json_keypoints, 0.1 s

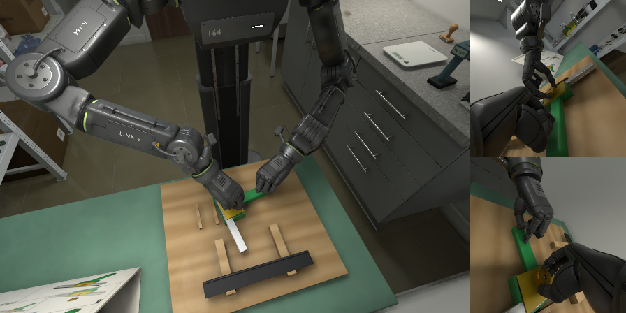R 460 -119 51, 0 0 -100, 72 70 0, 18, tips 9 23 104, 20 55 105, 4 53 105, -8 34 48, -18 34 44. L 442 -31 40, 16 -33 -93, -40 84 -36, 0, tips 18 -37 67, 14 -43 105, 5 -36 62, -9 -34 56, -19 -33 51. Base. Camera 745 -173 613, -60 15 -79, 26 96 -2
{"right": {"points": [459.6, -119.4, 170.8, 446.1, -132.3, 50.8, 473.3, -105.8, 50.9], "thumb": [9.4, 23.0, 104.1], "index": [20.2, 54.7, 105.5], "middle": [4.1, 52.5, 104.6], "ring": [-7.9, 34.3, 48.3], "little": [-17.9, 33.9, 43.8]}, "left": {"points": [422.7, 7.8, 151.5, 437.9, -23.1, 36.1, 446.0, -39.9, 43.4], "thumb": [18.0, -36.9, 67.5], "index": [14.0, -42.8, 105.3], "middle": [4.9, -36.4, 62.4], "ring": [-8.6, -34.2, 55.6], "little": [-19.0, -32.6, 50.5]}, "base": [0.0, 0.0, 0.000]}

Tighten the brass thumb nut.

{"right": {"points": [460.8, -119.7, 170.2, 451.9, -126.7, 50.2, 469.6, -111.9, 50.3], "thumb": [17.4, 49.9, 93.6], "index": [18.0, 38.7, 99.9], "middle": [4.4, 40.9, 99.7], "ring": [-7.9, 34.8, 47.7], "little": [-17.7, 34.4, 43.3]}, "left": {"points": [423.5, 6.0, 139.8, 437.6, -22.9, 23.8, 445.7, -39.8, 30.7], "thumb": [18.5, -37.1, 67.4], "index": [14.0, -44.1, 105.4], "middle": [5.6, -36.2, 62.0], "ring": [-8.7, -34.1, 55.8], "little": [-18.2, -32.6, 51.1]}, "base": [0.1, 0.1, 0.000]}
